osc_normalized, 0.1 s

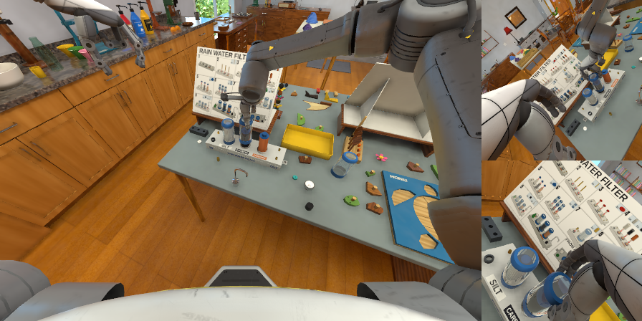R 688 -23 182, -1 -2 -100, 100 0 -1, 51, tips 13 15 134, 26 82 136, 7 82 135, -11 47 60. L 586 301 431, 0 0 -100, -71 70 0, 62, tips 12 -12 134, 26 -90 135, 6 -90 135, -11 -43 71. Base. Head 0 50. Camera 134 1 592, 64 0 -77, 0 -100 0

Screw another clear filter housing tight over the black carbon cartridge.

[-0.002, 0.000, -0.036, 0.000, 0.000, 0.000, 0.30, 0.000, 0.000, 0.000, 0.000, 0.000, 0.000, 0.000, 0.000, 0.000, 0.000, 0.000, 0.000, 0.000, 0.000, 0.000, 0.000, 0.000, 0.000, -0.19, 0.000, 0.000, 0.000, 0.000, 0.000, 0.000, 0.000, 0.000, 0.000, 0.000, 0.000, 0.000, 0.000, 0.000, 0.000, 0.000, 0.000]
